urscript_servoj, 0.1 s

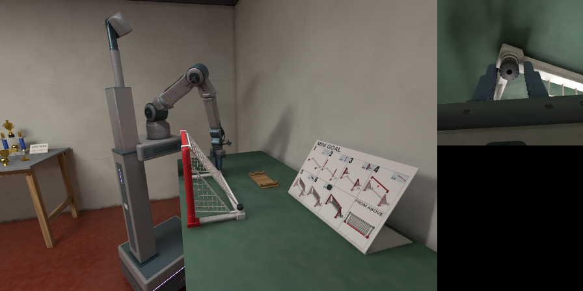R joints 79 55 27 126 -86 22 -147, 276 -304 60, -1 0 -100, -18 -98 0, 37. Torso joints 609. Base. Camera -549 -1131 492, 69 68 -24, 69 -72 -4
servoj([1.3801, 0.9681, 0.4725, 2.2042, -1.4945, 0.3902, -2.5670])
rq_move(170)
set_torso([0.609])
set_base([0.000, 0.000, 0.0000])

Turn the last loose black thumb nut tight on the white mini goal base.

servoj([1.3812, 0.9682, 0.4721, 2.2039, -1.4938, 0.3886, -2.5677])
rq_move(169)
set_base([0.000, 0.000, -0.0001])
